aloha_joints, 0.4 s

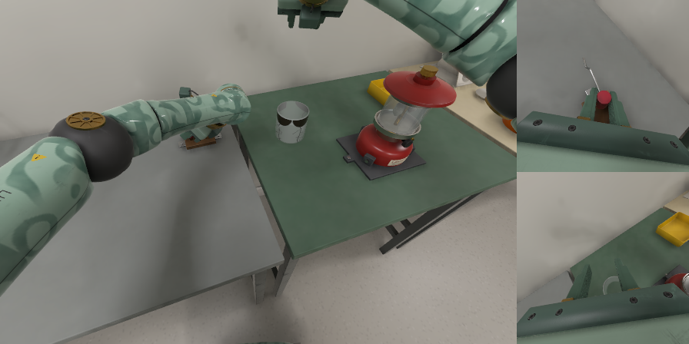R joints 109 21 -73 81 78 -105 -83, 724 -123 310, 78 -11 -62, -15 -99 -1, 43. L joints 96 -1 -106 43 88 -116 -25, 698 187 39, 30 71 -64, 92 -39 0, 21. Torso joints 211. Base. Camera 201 -3 457, 63 -3 -78, -4 -100 0
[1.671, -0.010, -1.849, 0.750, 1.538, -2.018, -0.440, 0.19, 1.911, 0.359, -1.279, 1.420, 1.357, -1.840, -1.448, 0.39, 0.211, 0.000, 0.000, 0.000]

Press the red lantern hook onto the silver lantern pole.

[1.682, -0.004, -1.863, 0.767, 1.554, -2.017, -0.437, 0.00, 1.909, 0.360, -1.280, 1.421, 1.355, -1.839, -1.447, 0.39, 0.211, 0.000, 0.000, 0.000]
